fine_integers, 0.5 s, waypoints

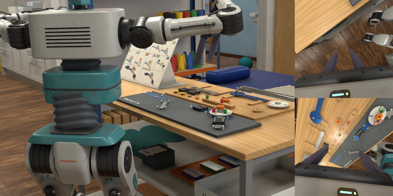R 376 -428 211, 11 29 -95, -95 32 -1, 128. L 455 237 162, 0 0 -100, -93 -36 0, 50. Base. Camera -1529 -617 522, 94 22 -24, 22 -98 -4
37645,-42795,21094,-16804,23247,2539,12800,45495,23653,16182,25896,-17772,-7,5034,0,0,0

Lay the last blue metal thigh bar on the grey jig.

40469,-46262,16094,-5215,28543,5275,12800,45537,23741,16160,25905,-17757,34,5034,0,-1,0
